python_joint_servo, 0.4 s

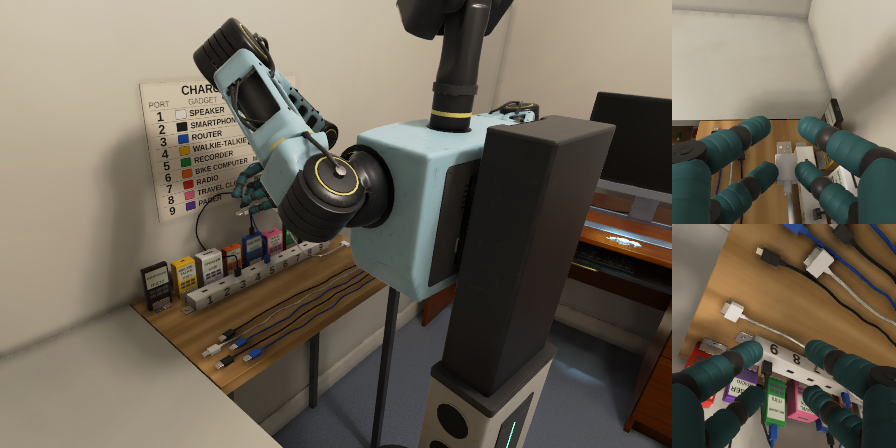R joints 103 73 -113 137 75 -58 -67, 404 -176 137, 30 28 -91, -69 73 0, 27, tips 19 -22 131, 19 22 131, -19 21 131, -19 -22 131. L joints 127 4 -127 103 113 -111 -97, 394 170 254, 0 83 -55, 99 6 9, 17, tips 18 17 131, 19 -17 131, -19 -12 130, -19 16 131. Torso joints 691. Base. Camera -322 557 579, 68 -60 -42, -65 -76 5
right.servo_j([1.800, 1.275, -1.969, 2.384, 1.317, -1.007, -1.166])
right.gripper.move(0.027)
right.move_thumb(0.019, -0.022, 0.131)
right.move_index(0.019, 0.022, 0.131)
right.move_middle(-0.019, 0.021, 0.131)
right.move_ring(-0.019, -0.022, 0.131)
left.servo_j([2.224, 0.071, -2.210, 1.794, 1.964, -1.932, -1.700])
left.gripper.move(0.017)
left.move_thumb(0.018, 0.017, 0.131)
left.move_index(0.019, -0.017, 0.131)
left.move_middle(-0.019, -0.012, 0.130)
left.move_ring(-0.019, 0.016, 0.131)
torso.move(0.691)
base.move(0.000, 0.000, 0.000)

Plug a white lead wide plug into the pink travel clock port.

right.servo_j([1.799, 1.273, -1.969, 2.383, 1.315, -1.007, -1.164])
right.move_middle(-0.019, 0.022, 0.131)
left.servo_j([2.561, 0.082, -2.161, 1.793, 2.036, -1.908, -1.975])
left.gripper.move(0.018)
left.move_thumb(0.019, 0.017, 0.131)
left.move_middle(-0.020, -0.002, 0.126)
left.move_ring(-0.023, 0.006, 0.128)
